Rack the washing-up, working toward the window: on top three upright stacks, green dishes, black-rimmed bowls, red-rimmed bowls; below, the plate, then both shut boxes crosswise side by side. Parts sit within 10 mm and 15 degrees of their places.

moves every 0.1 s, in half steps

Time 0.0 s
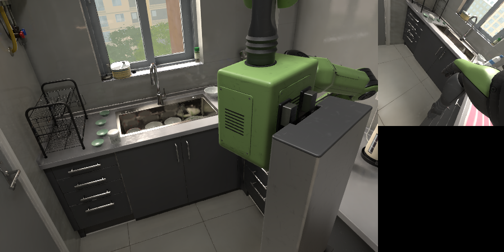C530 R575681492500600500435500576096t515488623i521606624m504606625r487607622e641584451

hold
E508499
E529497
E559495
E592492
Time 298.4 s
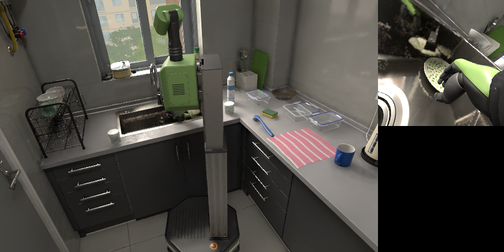C530 R473748685509598515549483585025t515527624i521567625m504567625r488567622e504653633

hold
hold
R503508506500504500500
R507518513500508500500
R512530520500512500500
R517536523500516500500
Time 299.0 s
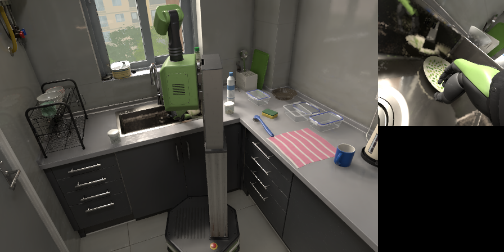C530 R475751688510598515554483583025t515527624i521567625m504567625r488567622e500656631

R518534521500516500500
R514526516500514500500
R511516510500512500500
R506510505
R503504504500504500500
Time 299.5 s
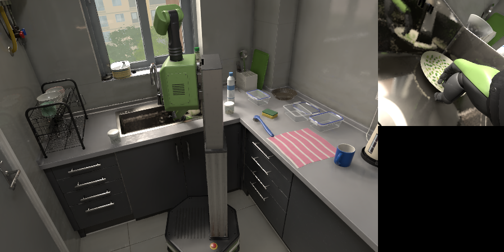C530 R478758692511598513563483576025t515527624i521567625m504567625r488567622e490660629

hold
hold
hold
Rt500505500i500496500m500501500r500494500
hold
Ri500495500r500494500
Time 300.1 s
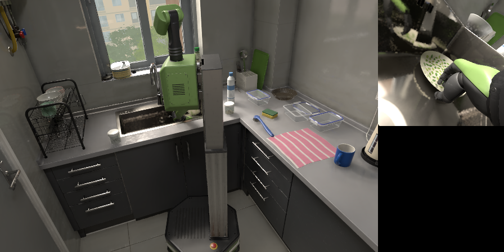C530 R478758692511598513563482575021t515530624i521565625m504568625r488563622e489660629

R500500500t500504500i500501500r500494500
Rt500504500r500494499
Rt500501500i500502500r500493499
Rt501514495i500490497m500496499r500499499
Rt503529487i499480493m501492497
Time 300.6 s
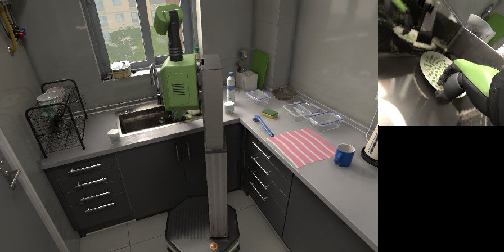C530 R478758692512598513563482575014t516535624i521561625m504566624r488561622e489660629

Rt505539479i499476490m501489496
Rt505536480
Rt505534482i499476490r501492497
hold
hold
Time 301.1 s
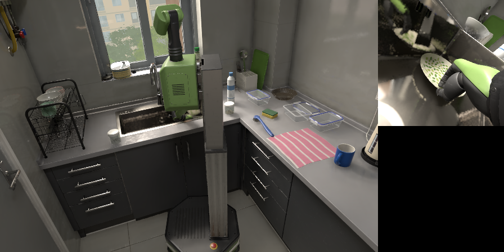C530 R478755693512598515563480575005t515538622i516557623m505559622r488558621e491659630

hold
hold
hold
R499518497495498504500
R499512497496494503500t505533481r500497499
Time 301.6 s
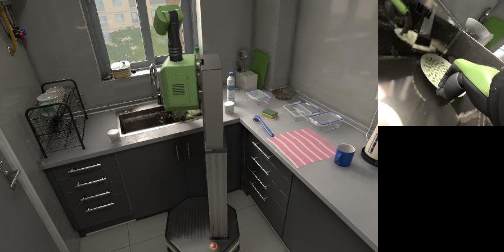C530 R478755693512598515562480576004t515539622i516557623m505558621r488558621e492659630

R499508497496492503500
R498504495498492504500
R498502495498492504500
R496500495498492504500t503530483
R496490495499490502500
